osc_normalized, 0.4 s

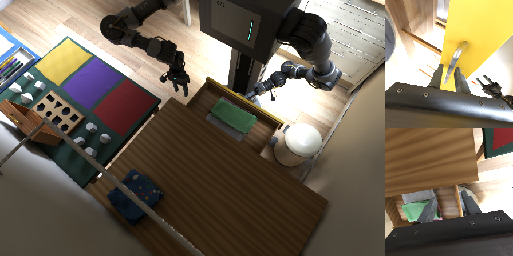R 357 -143 891, 20 21 -96, 0 -98 -21, 58. L 99 118 706, 81 -47 -36, 41 0 91, 27. Base. Camera 775 355 1949, -25 -28 -93, -61 79 -8

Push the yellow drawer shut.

[0.000, 0.000, 0.000, 0.000, 0.000, 0.000, -0.04, 0.000, 0.000, 0.000, 0.000, 0.000, 0.000, 1.00, 0.000, 0.000, 0.000]
